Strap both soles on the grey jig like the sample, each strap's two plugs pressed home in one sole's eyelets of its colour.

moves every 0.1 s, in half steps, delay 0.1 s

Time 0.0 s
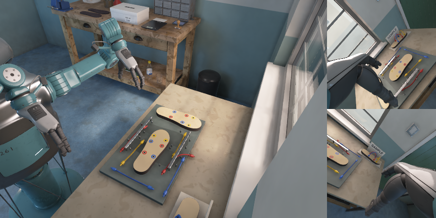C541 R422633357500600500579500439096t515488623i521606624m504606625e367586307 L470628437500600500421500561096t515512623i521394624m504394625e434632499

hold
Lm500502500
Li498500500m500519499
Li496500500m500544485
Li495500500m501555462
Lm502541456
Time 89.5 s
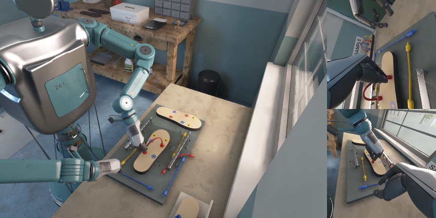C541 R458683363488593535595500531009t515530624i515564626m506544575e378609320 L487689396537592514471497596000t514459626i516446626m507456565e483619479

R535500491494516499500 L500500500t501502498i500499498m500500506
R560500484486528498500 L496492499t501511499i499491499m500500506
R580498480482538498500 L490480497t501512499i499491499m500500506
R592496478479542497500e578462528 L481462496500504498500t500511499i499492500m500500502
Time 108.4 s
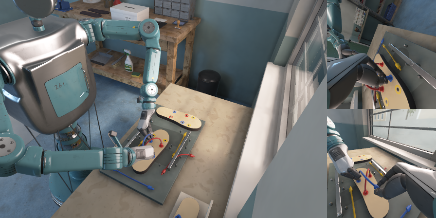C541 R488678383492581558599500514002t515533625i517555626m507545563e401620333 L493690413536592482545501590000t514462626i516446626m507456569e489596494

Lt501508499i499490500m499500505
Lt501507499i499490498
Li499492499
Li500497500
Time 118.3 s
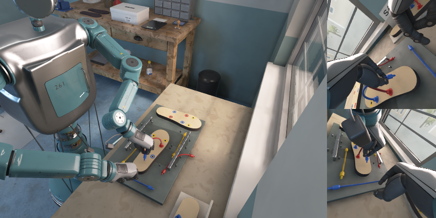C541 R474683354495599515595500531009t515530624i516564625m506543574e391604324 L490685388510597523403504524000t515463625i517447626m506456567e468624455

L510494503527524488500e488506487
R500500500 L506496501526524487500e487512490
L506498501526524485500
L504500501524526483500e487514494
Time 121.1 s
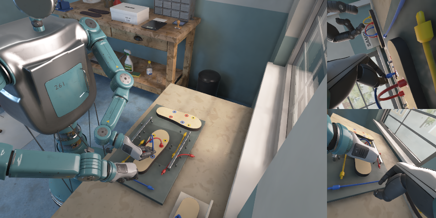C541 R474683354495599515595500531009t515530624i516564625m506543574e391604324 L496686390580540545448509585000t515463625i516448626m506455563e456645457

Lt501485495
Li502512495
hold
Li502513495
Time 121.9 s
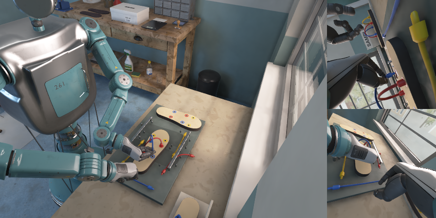C541 R474683354495599515595500531009t515530624i516564625m506543574e391604324 L496686390581539545448509585000t515462625i516447626m506454562e455645457

L496504499503500490500
L496502499501500494500
L498500498501500496500
hold
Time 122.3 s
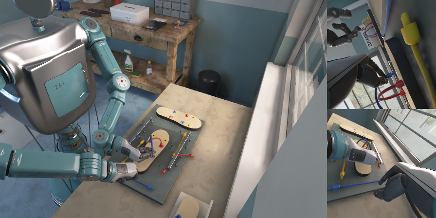C541 R474683354495599515595500531009t515530624i516564625m506543574e391604324 L496687390583532546449511585000t515462625i516447626m506454562e452647456

L500500500
hold
hold
hold
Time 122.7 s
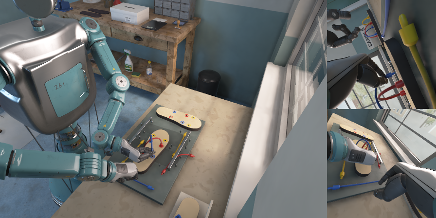C541 R474683354495599515595500531009t515530624i516564625m506543574e391604324 L496687390583532546449511585000t515462625i516447626m506454562e452647456

L500502502500500498500
hold
L500502502
hold
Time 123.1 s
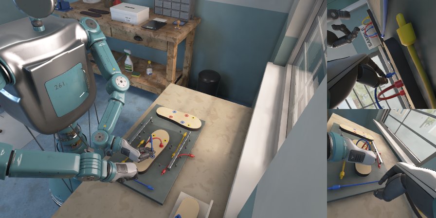C541 R474683354495599515595500531009t515530624i516564625m506543574e391604324 L496687390583531546449512585000t515462625i516447626m506454562e452647456

hold
L504500503497500504500
L508500503495500511500
L508498503495500511500
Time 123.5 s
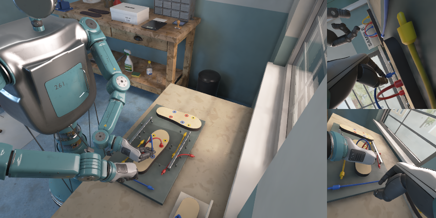C541 R474683354495599515595500531009t515530624i516564625m506543574e391604324 L496687391582535545449511585000t515462625i516447626m506454562e453647457

L504498501497500506500
L502500502499500504500
hold
hold
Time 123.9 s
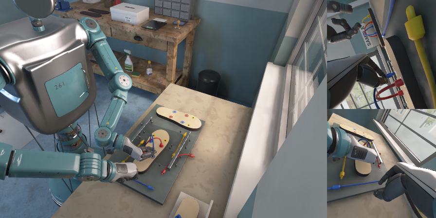C541 R474683354495599515595500531009t515530624i516564625m506543574e391604324 L497687391581539545448511585000t515462625i516447626m506454562e455647459

hold
L500498498
hold
L500502498
L500504498
L500506500
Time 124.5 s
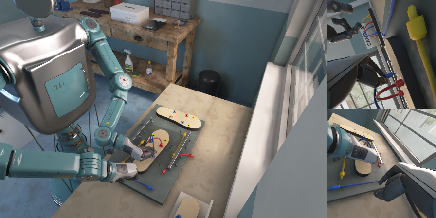C541 R474683354495599515595500531009t515530624i516564625m506543574e391604324 L497687391581538545448511585000t515462625i516447626m506454562e454647458

L500506500
L500508500
L498508500
hold
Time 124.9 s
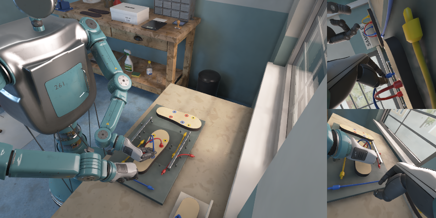C541 R474683354495599515595500531009t515530624i516564625m506543574e391604324 L497688390581538545448511585000t515461625i516447626m506454562e454647458

hold
hold
L500504502494500513500t502481493i503518493
L501502504487500526500t502479492i504521491
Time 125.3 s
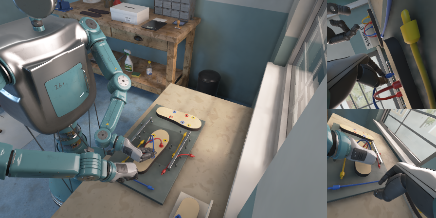C541 R474683354495599515595500531009t515530624i516564625m506543574e391604324 L497688390581539544448511585000t515461625i516447626m506454562e454647459

L501502504484500532500t502479492
L501502504484500532500
L502502504484500532500e530492526
L502504504484500532500
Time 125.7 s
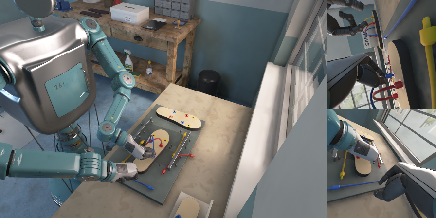C541 R474683354495599515595500531009t515530624i516564625m506543574e391604324 L497689391572558539446510584000t514460624i516447626m506454562e458647463

L504506503482500533500
L502508504482500533500
L503510506484500532500
L503510506484500532500
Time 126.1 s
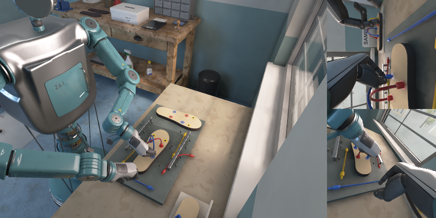C541 R474683354495599515595500531009t515530624i516564625m506543574e391604324 L497689391555578529444508583000t514460624i516447626m506454562e464647470

L503512506484500534500
L501514504486500532500
L499518504491500521500e508502517
L494520503
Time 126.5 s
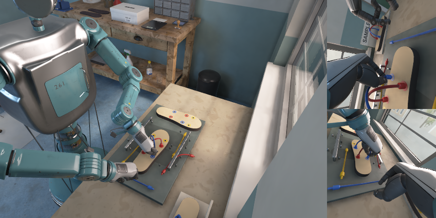C541 R474683354495599515595500531009t515530624i516564625m506543574e391604324 L498690391539589521443506582000t513459624i516447626m506454562e466647474

L492522503
hold
hold
hold
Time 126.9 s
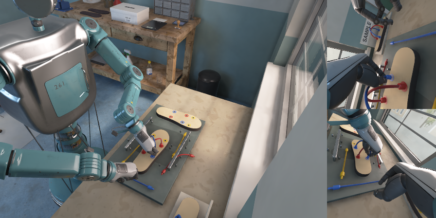C541 R474683354495599515595500531009t515530624i516564625m506543574e391604324 L498690391537591519443506582000t513458624i516447626m506454562e466647475

L494514503
L496508502
L498506500
L498502500
L498502500
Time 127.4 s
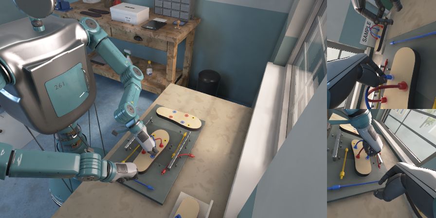C541 R474683354495599515595500531009t515530624i516564625m506543574e391604324 L498690391536591519443505582000t513458624i516448626m506454562e467646475

hold
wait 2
L498500500t503489496i502513495m500501503
L496500499504502499500t502502499i500499499m500501506
L496498499507504495500t502511500i499490499m500502508
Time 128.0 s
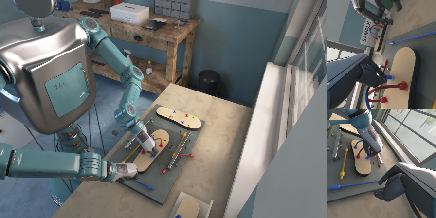C541 R474683354495599515595500531009t515530624i516564625m506543574e391604324 L498690391536591520443504582000t513459624i516447626m506455565e467646475

L496498497515508490500t502512500i499488499m500500506
L495498495519510488500t501511501i498488500m500500503
L495498495520510485500t500505501i499495501m500500502
L495498495520510485500t500501501m500500502
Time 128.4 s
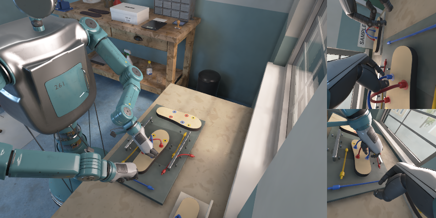C541 R474683354495599515595500531009t515530624i516564625m506543574e391604324 L497689390545585528449499586010t515471624i515435625m506456571e466645471

L496498497515508488500t500499500i500501500m500500502
L498498498509506491500m500500502
hold
L500500500
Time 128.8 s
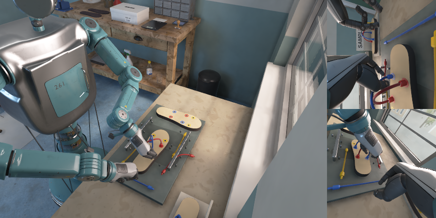C541 R474683354495599515595500531009t515530624i516564625m506543574e391604324 L497688390552579532452496588008t515470624i515436625m507456574e466644468

hold
hold
L496502499503500492500t500495500i500504500
L492504499506500485500
L494504499505500489500i500504500
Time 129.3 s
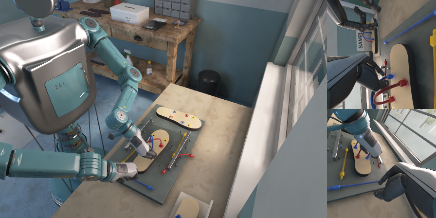C541 R474683354495599515595500531009t515530624i516564625m506543574e391604324 L496689390555576533452496588005t515468624i515438625m507456574e465644468

L498502498501500496500t500496500i501505500
Lt500496500
Lt500496500i501505500
Lt500495500i500505500
